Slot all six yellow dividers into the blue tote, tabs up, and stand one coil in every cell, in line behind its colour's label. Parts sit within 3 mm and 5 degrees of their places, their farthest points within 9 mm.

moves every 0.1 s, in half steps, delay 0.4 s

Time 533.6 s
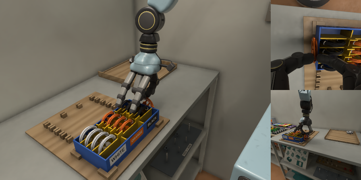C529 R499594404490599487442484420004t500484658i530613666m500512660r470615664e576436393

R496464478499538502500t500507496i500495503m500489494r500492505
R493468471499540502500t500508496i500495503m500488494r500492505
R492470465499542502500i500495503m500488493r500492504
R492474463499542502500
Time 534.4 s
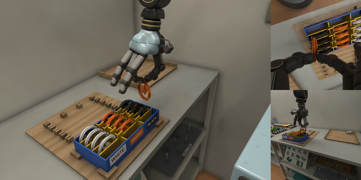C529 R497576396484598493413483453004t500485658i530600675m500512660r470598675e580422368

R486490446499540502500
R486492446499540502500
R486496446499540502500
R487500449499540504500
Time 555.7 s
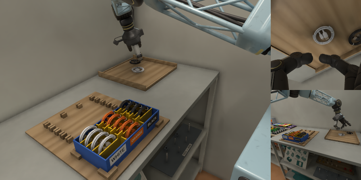C529 R494595509527595516482489598013t500481658i530623659m500517660r470625657e491497387

R500498500
hold
hold
R500506500
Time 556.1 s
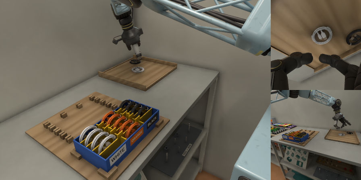C529 R494594509527595517482488598013t500481658i530623659m500517660r470625657e491497387

R500516500
R500532500500498500500
R502544501
R502552501500498500500
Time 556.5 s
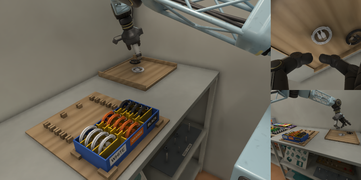C529 R494594509527595517482488598013t500481658i530623659m500517660r470625657e491497387

R502554501500498500500
R502554501e494530505
R502552501500498500500e494532505
R500548500
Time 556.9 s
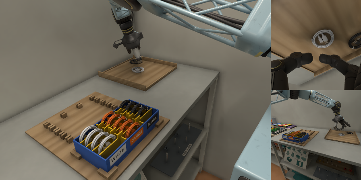C529 R494602509526595517481488597013t500481658i530623659m500517660r470625657e490501388

R500538500
R501526498
R500516500
R500508500
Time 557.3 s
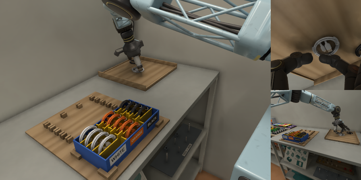C529 R494613510527595517480488597013t500481658i530623659m500517660r470625657e489507390

hold
hold
Rm500501502
Rm500501503
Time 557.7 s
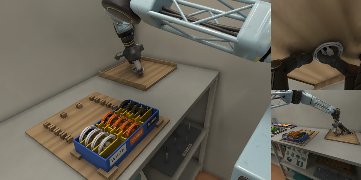C529 R494616510526595518480488597012t500481658i530623659m500517659r470625657e489509390

Rt500503500i500502498m500498502
Rt500505500m500497502
Rm500496501
Rt500504500m500497501
Rt500499500m500497502
Rt500500499m500501501
Rt500503498i500501499m500497499r500499501
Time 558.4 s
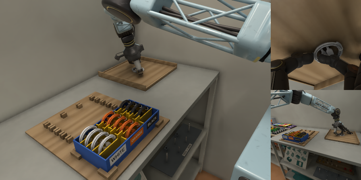C529 R494616510526595518480487597007t500484658i530622659m500514659r470625657e489509390

Rt500506497i500497502m500494497r500495505
Rt500507496i500493506m500491496r500491508
Ri500492506r500491507
R498500499t500507496i500494505r500492506
R499490497i500495504r500492506
R501478491495496507500i500494504m500490496r500492505
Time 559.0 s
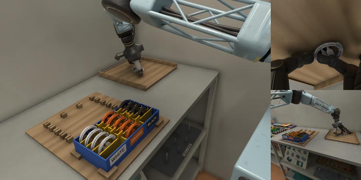C529 R494616510526595518480488597005t500484658i530618662m500513658r470622660e489509390

R505462479490492515500i500496503m500491496r500492505
R510454465484488523500t500506497i500498501m500493497
R511454452481484528500m500491495r500493504e545402505
R513458439478482531500t500507496m500490495e554398503
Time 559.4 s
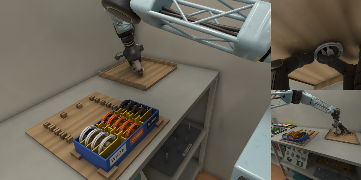C529 R494616509526595517479488597005t500484658i530611668m500513659r470612667e490506390

R516462424479482534500m500489494r500494503e559396499
R518466408478484531500t500508496e564396496
R519468396478484531500r500497501e566400492
R518474390479484530500r500497501e566410490
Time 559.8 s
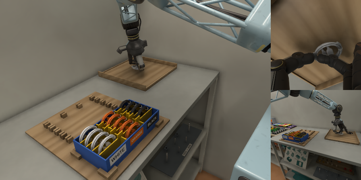C529 R495607501509599509472494596005t500484658i530604673m500513660r470603673e498487390

R520478387479484530500e563422490
R519484384479486527500r500497501
R518486383479486527500
R516490382479484527500
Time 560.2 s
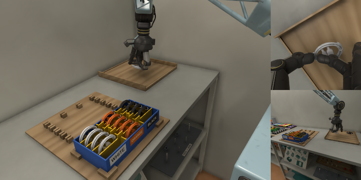C529 R498601482487599495461500592005t500484659i530603674m500513660r470598675e511467388

R518492383481484528500e550458498
R518496383482486526500
R516500382479486527500
R513504383479484527500
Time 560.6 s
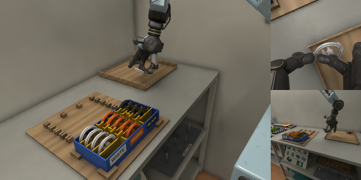C529 R501597459470593481451502587005t500485659i530603674m500513660r470595676e523454386

R514508385478482528500
R512514389478482531500e522514535
R509520396477482533500e513530548
R505526409477482533500e508544559
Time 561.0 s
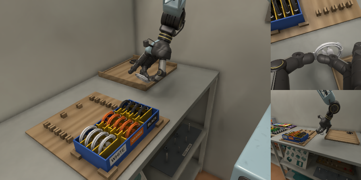C529 R504596435456583466442502582005t500485659i530603674m500513660r470594676e531448386

R502530423476482532500
R502534441478484528500
R501536457483486525500
R501532471489490516500
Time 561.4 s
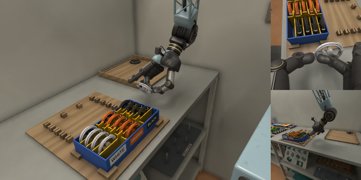C529 R506599413445567450433500574005t500485659i530603674m500513660r470594676e535452394

R500526486
R499516497t500506496m500490494
R500508500499500502500t500504497m500493496
Rt500504498m500494497r500501500
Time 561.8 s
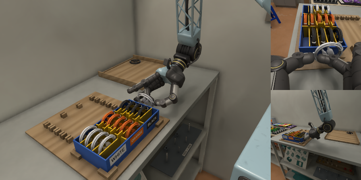C529 R506605401440549437426495567005t500485659i530603674m500513660r470594676e535464406

Ri500506496r500502499
hold
Rr500502499
R500502500
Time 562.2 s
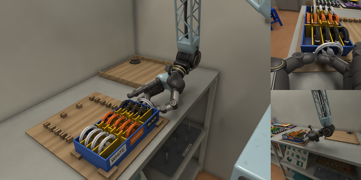C529 R506608400440546435425495566005t500484659i530603674m500513660r470595676e535467409

R500504500
R500506500
R500508500t500503498m500496497
R500508500t500501499i500502499m500498499
Rt500499500i500501500m500501500
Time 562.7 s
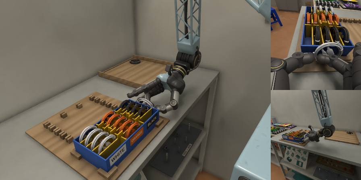C529 R506608400440546435425495566005t500484659i530604673m500513660r470597675e535467409

hold
Rt500498500m500502500
Rm500502500
Rt500497500i500503498r500503498
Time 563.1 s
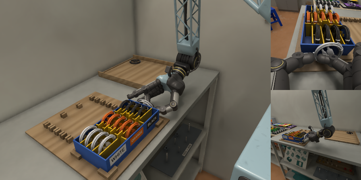C529 R506609400440546435425495566005t500484659i530605672m500513659r470597675e535468410

Rt500498500
Rt500498500m500501500
R501500498t500498500i500503498m500502500
R506500499i500504498r500501500
R510498507501498498500
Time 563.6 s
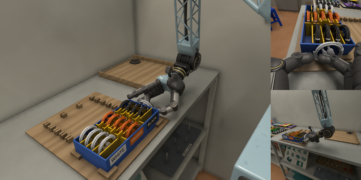C529 R506610400439546435425495566009t500482659i530605672m500515660r470598674e535468410

R512496514503496499500i500505497r500505498e498498499
R510492517508490503500i500510493r500513492e496494492
R507490515514484505500t500500499i500512491r500518489
R504484512520478506500t500501499r500516489
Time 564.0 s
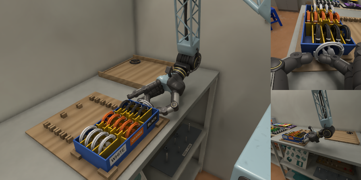C529 R506610400440546435425495566013t500480659i530607671m500516660r470601673e535468410

R500480510524472507500i500506495r500511491
R495478507527470507500i500505496r500506494
R494478505527468507500i500505496r500504496
R492478504527468507500i500505496
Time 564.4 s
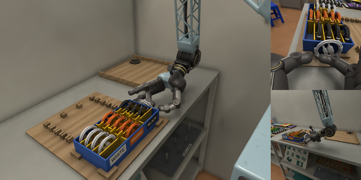C529 R508608403444550434420489559013t500480658i530617664m500517660r470615665e535465407

R491478503527470507500r500502499
R489478502527470507500
R490478500528470509500e491462453
R487480501528468509500e491464453
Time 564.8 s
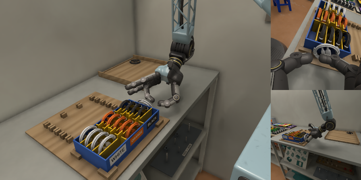C529 R508604405455559433411475538013t500481658i530622659m500517660r470623658e534458400

R487482498527468507500
R484482499527468507500
R485482497527470507500
R485482497527470507500
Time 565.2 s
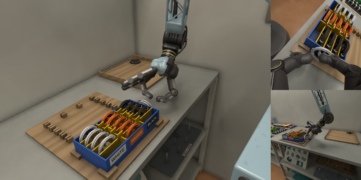C529 R506600405465569437407465512013t500481658i530624657m500517660r470625657e533450391

R486482495527470507500
R485484494529470508500
R486486495529470508500
R486488495529470508500
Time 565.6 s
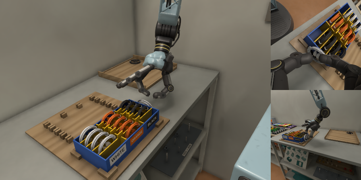C529 R503597405475579444410460485013t500481658i530625657m500517660r470625657e534443381

R487490494526470508500
R487492494526468508500
R490494493527468507500
R493496493527470507500e510478458
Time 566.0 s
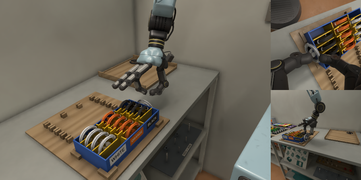C529 R501594404481588456418461458013t500481658i530625657m500517660r470625657e536437372

R493496493524474507500
R495498494518480505500
R497498498512488504500
R498500499506494502500
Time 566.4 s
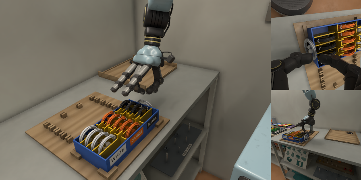C529 R499593404484594469432467435013t500481658i530625657m500517660r470625657e539432365

hold
hold
hold
R500506500504500498500
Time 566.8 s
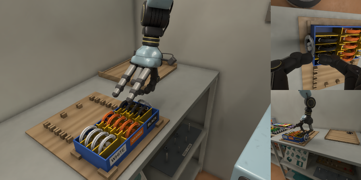C529 R498593403484596478443473423013t500481658i530625657m500517660r470625657e540430361

R500514500508500496500
R499524497510500492500
R498528499511500491500
R498528499
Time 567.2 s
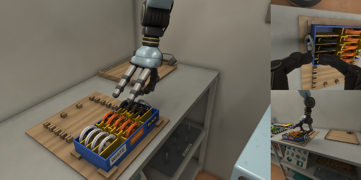C529 R498593403484596479443474422013t500481658i530625657m500517660r470625657e540430361

R500522500
R502514501
R502510501
hold
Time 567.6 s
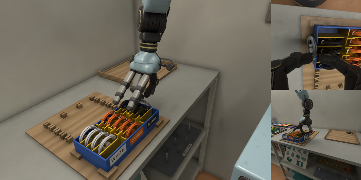C529 R497598403489598485442482421013t500481658i530625657m500517660r470625657e535432360

hold
hold
Rt500502500m500499500
Rt500505500m500496500
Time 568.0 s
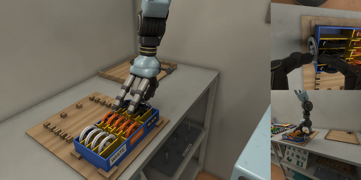C529 R497601403489598485442482421013t500481658i530625657m500517660r470625657e534433361

hold
Rt500504500m500496500
Rt500504500m500496500
Rt500500499m500498499
Rt500502498i500496503m500494497r500497502
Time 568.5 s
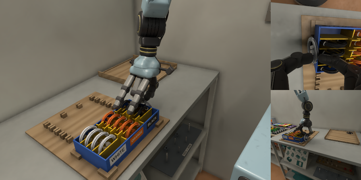C529 R497600403489598485442482421007t500484658i530625657m500514660r470625657e534433361

Ri500493506m500494496r500495505
Rt500504497i500493506m500492496r500493506
R502494501t500505498i500492506r500492506
R505484503t500505497i500492506m500491495r500492506
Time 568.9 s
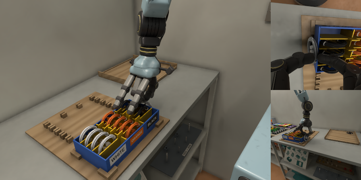C529 R497600403489598485442482421005t500485658i530624658m500513660r470624658e534433361

R507462507t500506497i500492506m500491495r500492506
R507444507500502500500i500492505m500490495r500492505
R503432502500508500500t500507496i500492505m500489494r500492505
R501432496500514500500r500493504e534470451
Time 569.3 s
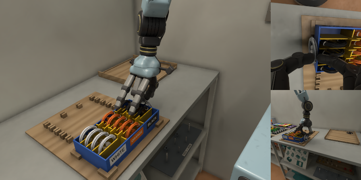C529 R498599403489598485442482421004t500485658i530614665m500512660r470615665e535432361

R496440488500524500500i500493504r500492505
R493454478500532500500i500494503r500492504
R488464468499538502500
R484468460499540502500i500495502
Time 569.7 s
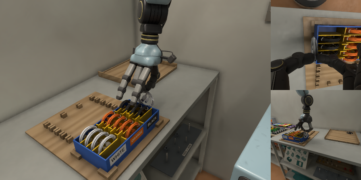C529 R499587404488598486438482424004t500485658i530605671m500512660r470606671e543426353

R481472450499540502500i500495502r500496502
R479474442499540502500
R474478436499540502500
R473480430499540502500
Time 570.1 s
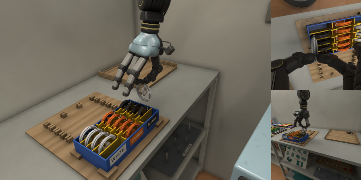C529 R496578398484598490421481442004t500485658i530599674m500512660r470598675e549421344

R471484426499540502500
R470486423499540502500
R470490421497540501500
R469494422497542501500
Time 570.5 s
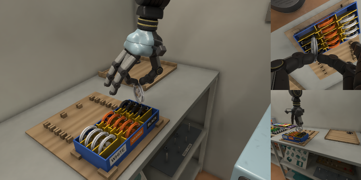C529 R491574386481598494408480467004t500485658i530595676m500512660r470595676e556418335

R469496425499540502500
R473498427499540502500e506496463
R475502431498540503500
R472506432498544503500
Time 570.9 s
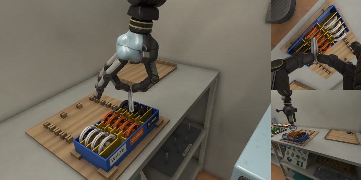C529 R485572370480598500402480494004t500485658i530595676m500512660r470595677e561416327

R474510436499544502500
R480512447499540502500
R484516460499540502500
R488518468499540502500
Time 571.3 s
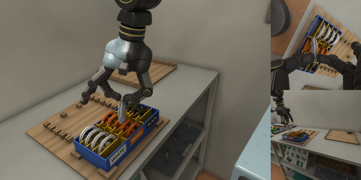C529 R480572357479598505405479522004t500485658i530595676m500512660r470595677e561416320

R490524476499534502500
R493530485499526502500
R497530493500514500500
R499526497
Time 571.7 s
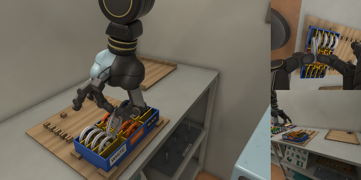C529 R476575348481598511415478548004t500485658i530595676m500512660r470595677e557417313

R500516500
R502506501
hold
hold
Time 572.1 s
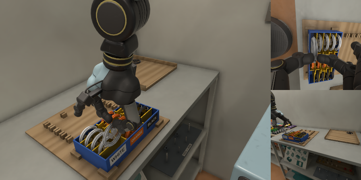C529 R475581345482598513422478558004t500485658i530595676m500512660r470595677e550420308

hold
R495506507498502499500
R492510511496502495500
R491518513
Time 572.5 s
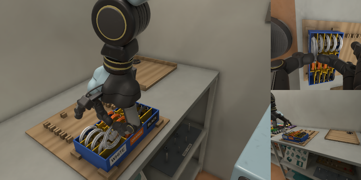C529 R476582346482598513421478558004t500485658i530595676m500512660r470595677e549420309

R494522508
R501534503
R500542500
R500548500
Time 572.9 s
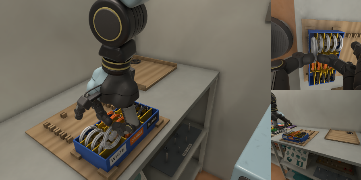C529 R474584347484598512421481559004t500485658i530595676m500512660r470595677e545421310

R500544500
R500538500
R500530500
R500522500
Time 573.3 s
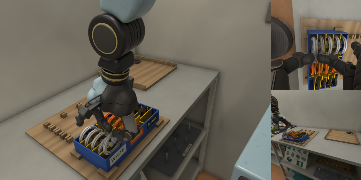C529 R474592348485598512421481559004t500485658i530595676m500512660r470595677e537424311

R500512500
hold
hold
hold
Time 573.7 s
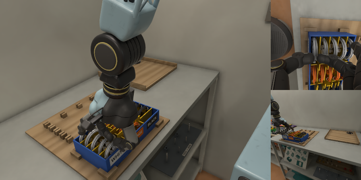C529 R474599348485598512421481559004t500485658i530595676m500512660r470595677e531427314

Rt500504498m500494497
Rt500500501m500499500
R500500500t500499500m500501500
R502494501
R501480506498502499500t500498500
R504464515499506502500t500499500i500507497m500501500r500507497
